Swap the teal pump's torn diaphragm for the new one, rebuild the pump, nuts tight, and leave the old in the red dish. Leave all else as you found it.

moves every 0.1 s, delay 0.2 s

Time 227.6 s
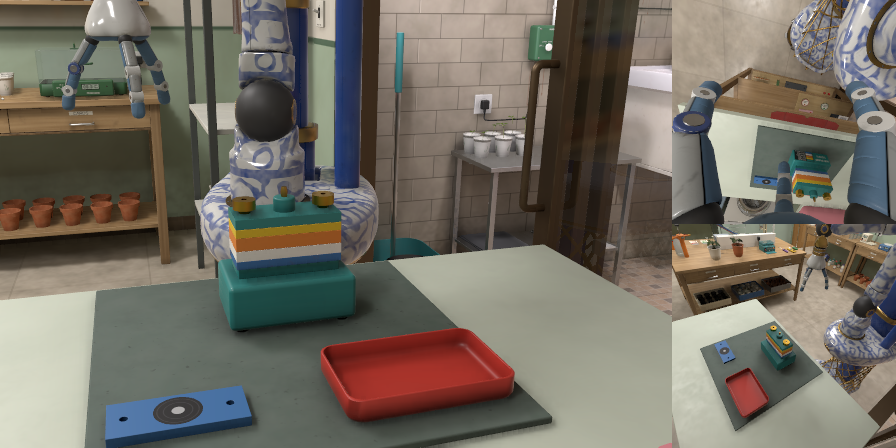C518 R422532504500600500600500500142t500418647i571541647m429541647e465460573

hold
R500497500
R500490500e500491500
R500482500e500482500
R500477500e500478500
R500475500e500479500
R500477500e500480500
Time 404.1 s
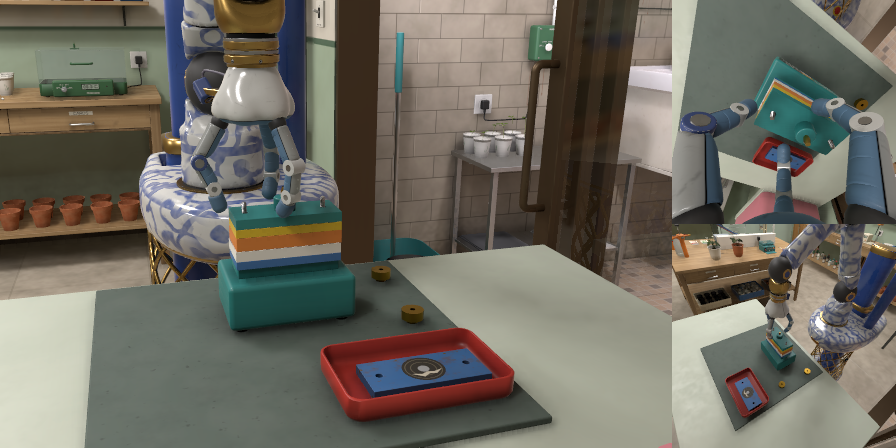C518 R478549440500600500595500531068t500459647i536521647m463521647e454448508

R538478526500484500500t500504499i495497499m505497499
R545487531500480500500t500502500i499499500m502499500
R547501533500478500500t500501500i499500500m502499500
R545515531501477500500t500506499i493496498m508496498
R539530526501476500500t500502500i499499500m502499500
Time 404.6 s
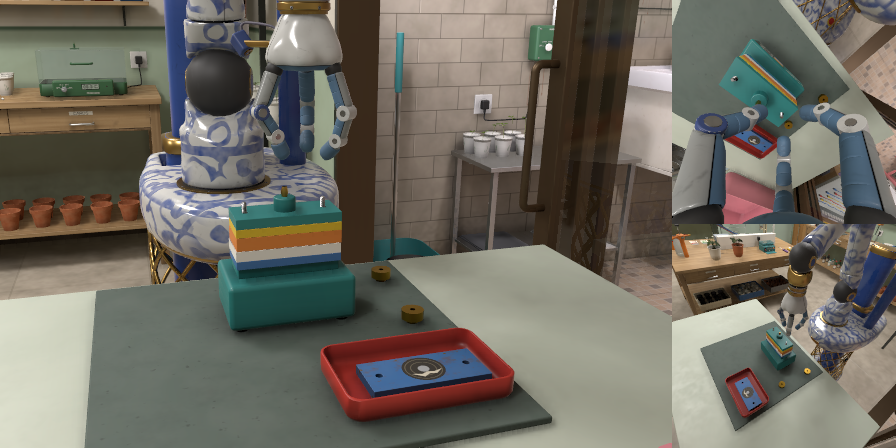C518 R494537452500600499585500553042t500471646i525514646m475514646e457445519

R532542522500476500500t500504499i496498499m504498499
R523551516500478499500t500499501i502501501m497501501
R516555511500480499500m498501501e509513463
R509551506500483499500e509514464
R504543503500487499500
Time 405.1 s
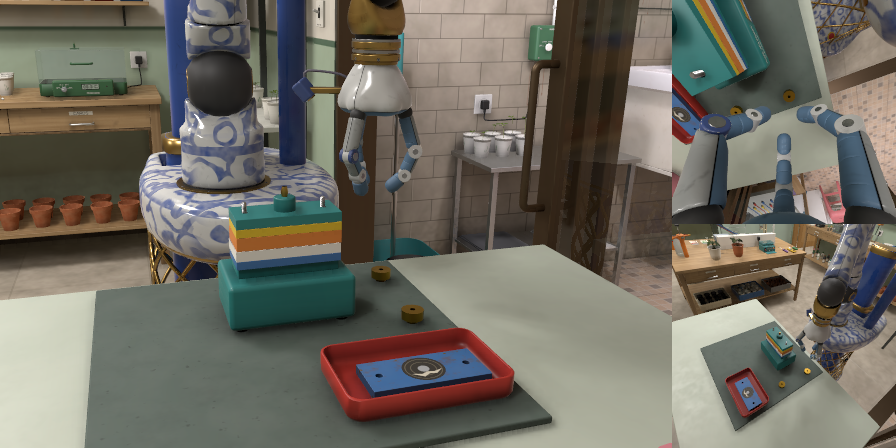C518 R513555466499600500553501584034t500475646i522513645m479512646e463448511

R501530501500492500500
R500518500500496500500
R499508500
hold
hold
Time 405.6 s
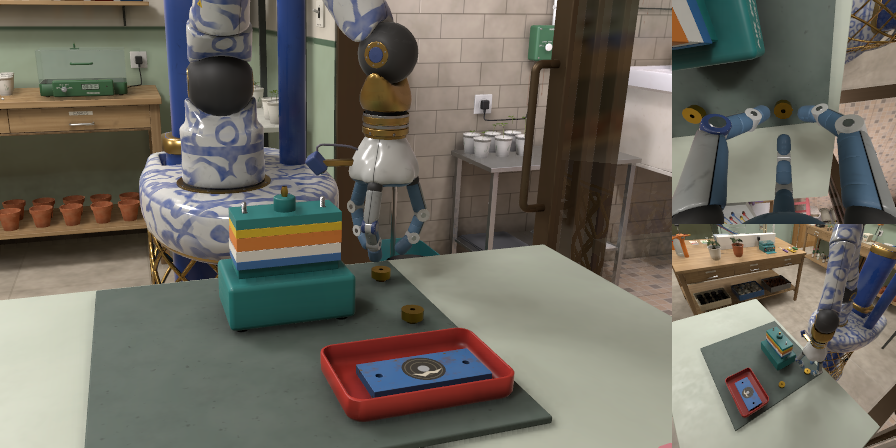C518 R516574468499600500534500594037t500473647i523513646m477513647e468454497

hold
hold
R500504500
R500509500
R500513500
R500515500
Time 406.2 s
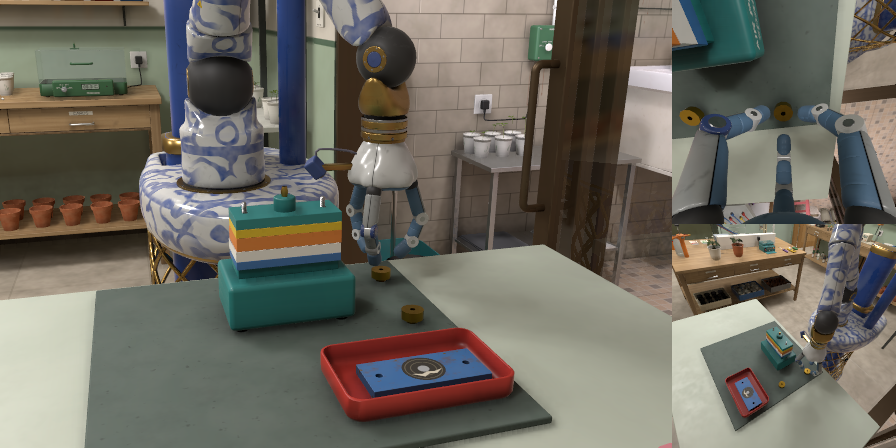C518 R516576468500600500534500594037t500473647i523513646m477513647e468454496

R500512500
R500507500t500503500i499499501m503499500
R500503500t500509500i494496501m505497500
Rt500506500i491495500
Rt500506500i495497500m505497500
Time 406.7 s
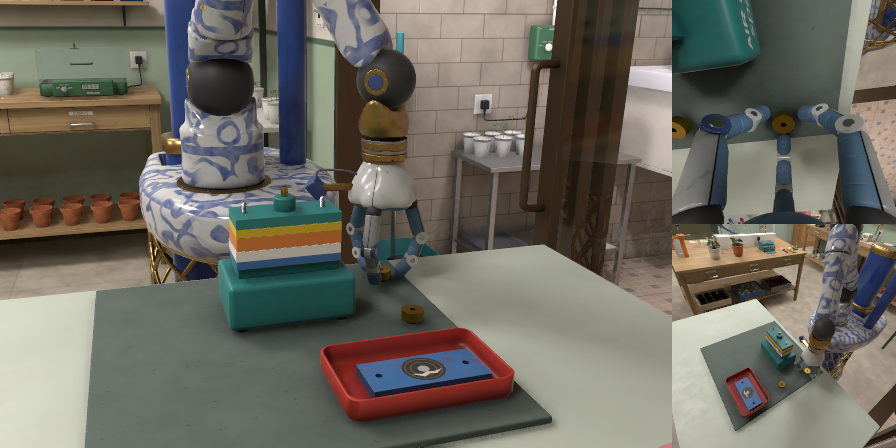C518 R516583468500600500534500594037t500474647i523513646m477513647e471457492

Rt500505500i495497500m505497500
Rt500502499i498499499m502499499
Rt500504498i493496497m505497497
Rt500506496i490495494m508495495
Rt500507497i491495495
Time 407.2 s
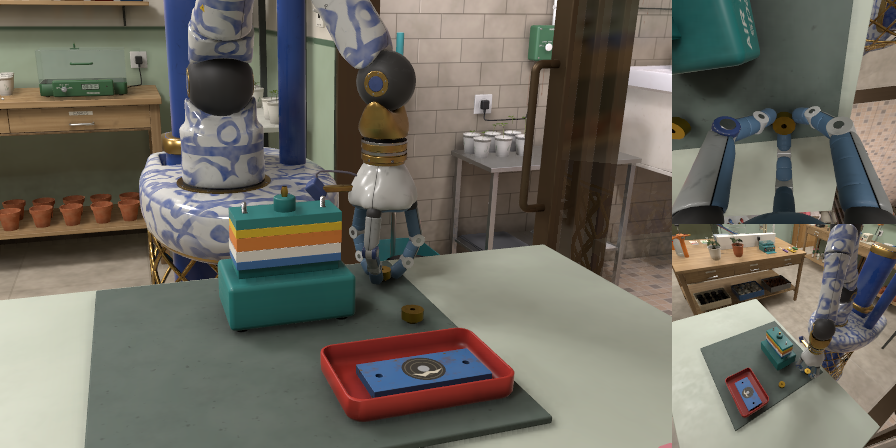C518 R516583468500600500534500594023t500481647i517510648m483510647e471457492

hold
hold
R500497500
R500493500
R499489500
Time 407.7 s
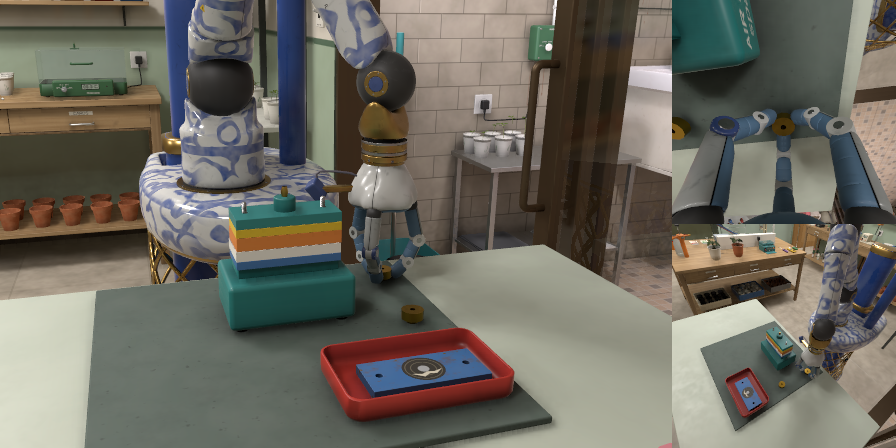C518 R516583468500600500534500594021t500482646i515509646m483509646e471457492

R500486500
R500487500
R500490500
R500494500m509496496
R500498500t500508496i491495495m511495495
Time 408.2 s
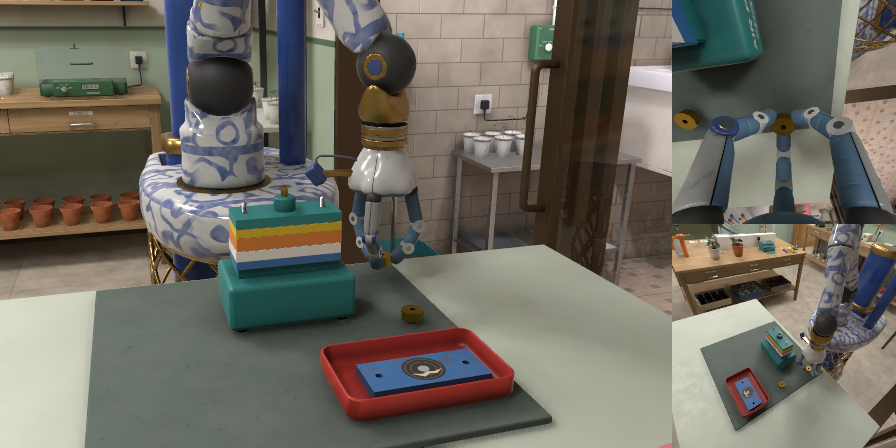C518 R516577468500600500534500594021t500482646i515509646m483509646e468455496

Rt500509496i490494495m512494494
Ri489494495
R500499500
R500494500500499500500
R499487499500496500500
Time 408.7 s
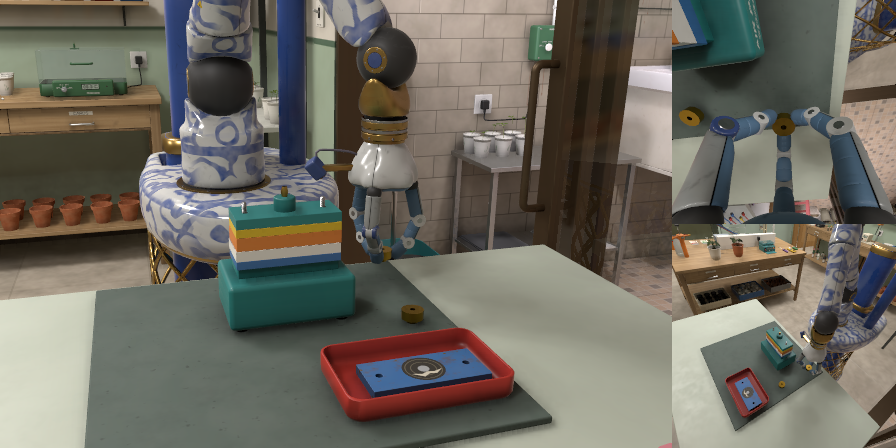C518 R516576468500600500534500594021t500482646i515509646m483510646e468454496

R497476497499492500500
R494465494500488500500
R487457487500481500500
R481453480500476500500
R475455474500474500500
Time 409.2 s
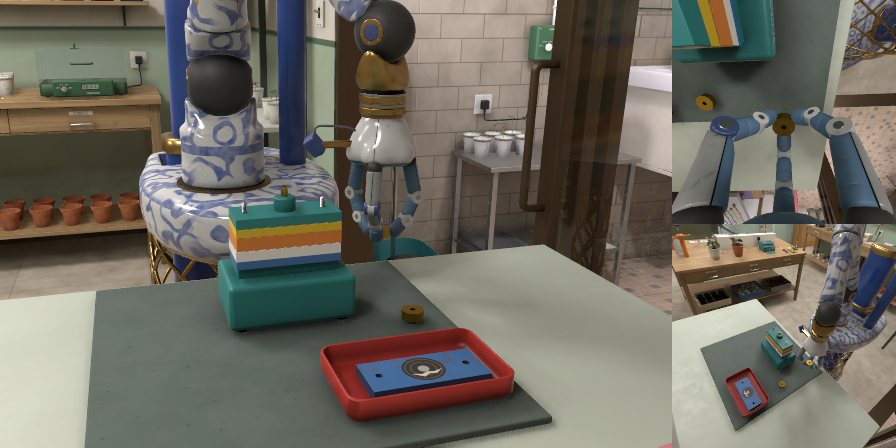C518 R515566466500600500523501597021t500482646i515509646m483510646e463451502

R472461470500474500500
R472471470500479500500
R475480473500484500500
R482491481500490501500
R489499489500495501500
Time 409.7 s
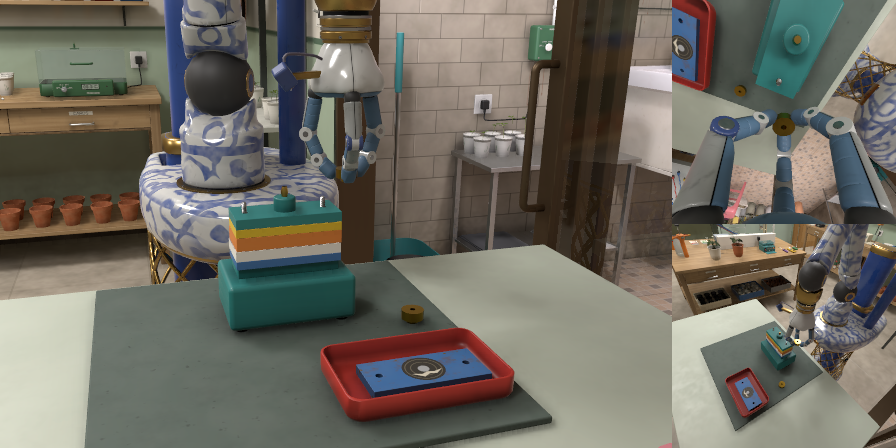C518 R502544452501600499479501598021t500482646i515509646m483510646e455447510

R496501495
R499500498
hold
hold
hold
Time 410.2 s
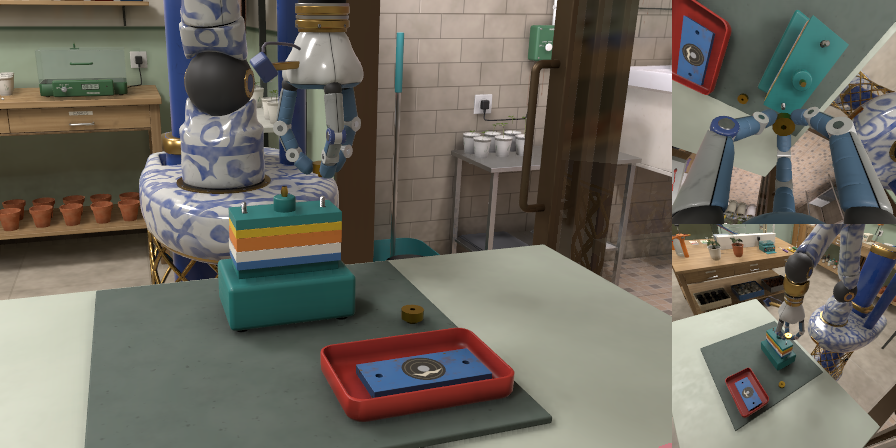C518 R497542446500600500469500595021t500482646i515509646m483510646e453448508

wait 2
R500505500
R500510499500499500500
R499513498
R499513499
R500511500
R500507500
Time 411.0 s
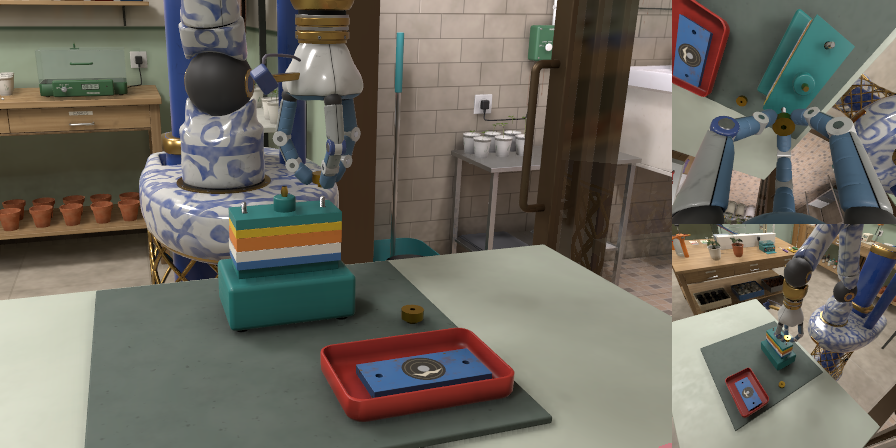C518 R497546446500600500468500595021t500482646i515509646m483510646e453449506

R500503500
R500501500
hold
hold
R500502500i487494494m513493494
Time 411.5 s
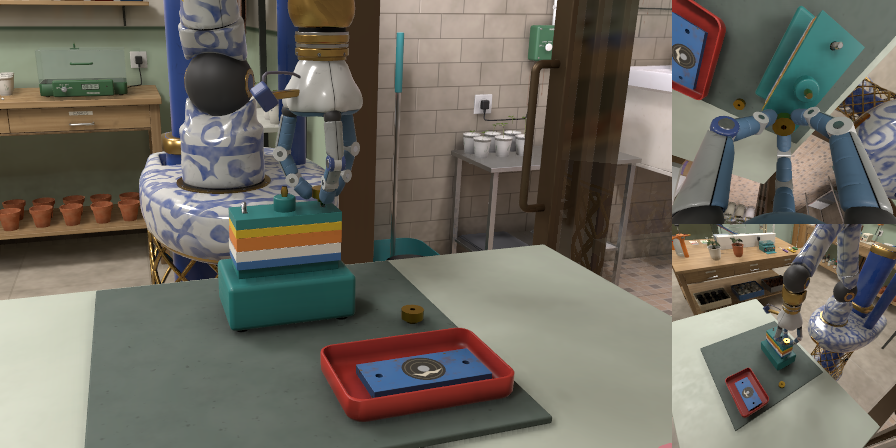C518 R497549446500600500468500595021t500482646i515509646m483510646e453449504

R500503500500504500500
R500502500500524500500t500509496i487494493
R500501500500547500500t500508497i489495495m511494495
R500501500500557500500t500509496i487494494m512493494
R500501500501559499500i486494493m513492493
R501501500501559500500
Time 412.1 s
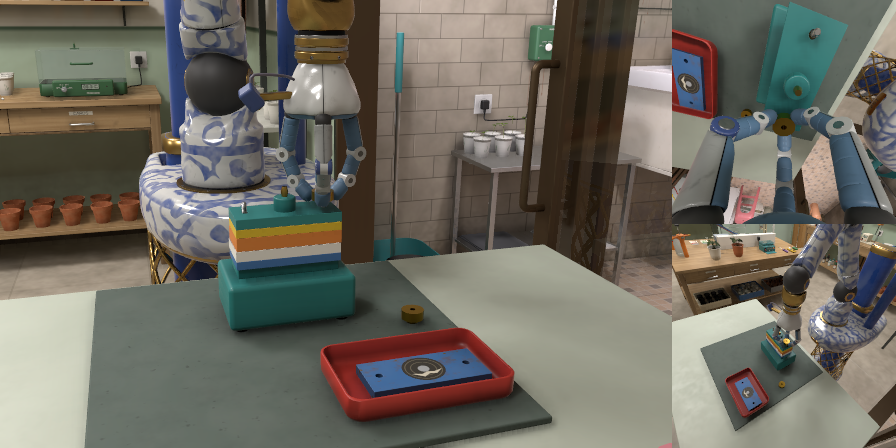C518 R496550446500600500504500600020t500482646i516509646m484510646e455449504

R501501500500559500500
R500501500500559500500
R500501499501559500500
R500501499501559500500
R500501499500559500500
